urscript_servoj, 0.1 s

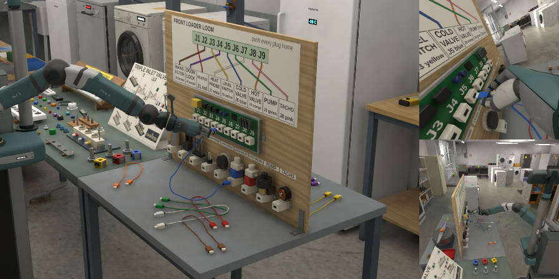R joints -59 53 68 -11 80, 463 738 253, -14 92 -37, 99 12 -7, 4, tips 15 33 124, 15 61 125, 7 45 63. Torso joints 668. Base. Camera 2443 -247 995, -85 42 -33, 44 90 -1
servoj([-1.0276, 0.9265, 1.1850, -0.1970, 1.3894])
rq_move(244)
set_thumb([0.015, 0.033, 0.124])
set_index([0.015, 0.061, 0.125])
set_middle([0.007, 0.045, 0.063])
set_torso([0.668])
set_base([0.000, 0.000, 0.0000])

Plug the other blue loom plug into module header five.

servoj([-1.0335, 0.9463, 1.1483, -0.1804, 1.3912])
rq_move(255)
set_thumb([0.017, 0.052, 0.118])
set_index([0.018, 0.043, 0.118])
set_middle([0.007, 0.044, 0.064])
set_base([0.000, 0.000, -0.0003])
